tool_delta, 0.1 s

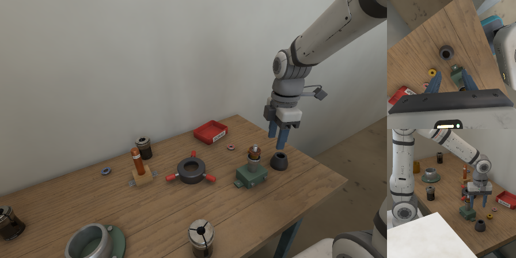R 229 342 447, 0 100 -1, 3 -1 -100, 50. Base. Camera 468, -4 54 84, 100 7 0

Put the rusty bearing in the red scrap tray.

R463517469500500515500
